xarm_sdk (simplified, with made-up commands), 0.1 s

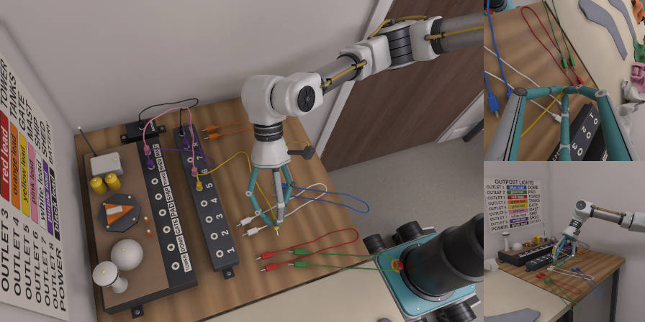R 556 -194 51, 6 63 -78, 90 30 31, 5, tips 0 -11 199, 3 2 198, -10 7 199. Base. Camera 756 39 802, -20 -47 -86, -95 32 5
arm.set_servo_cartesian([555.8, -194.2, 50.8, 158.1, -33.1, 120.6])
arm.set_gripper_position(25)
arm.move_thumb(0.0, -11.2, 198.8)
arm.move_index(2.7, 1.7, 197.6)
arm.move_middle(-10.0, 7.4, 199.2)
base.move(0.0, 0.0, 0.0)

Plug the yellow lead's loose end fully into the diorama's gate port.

arm.set_servo_cartesian([555.9, -194.2, 55.6, 157.7, -33.0, 121.0])
arm.set_gripper_position(0)
arm.move_thumb(0.0, -5.6, 196.7)
arm.move_index(-1.5, -0.8, 195.6)
arm.move_middle(-2.6, 1.7, 196.1)
base.move(-0.1, 0.0, 0.0)
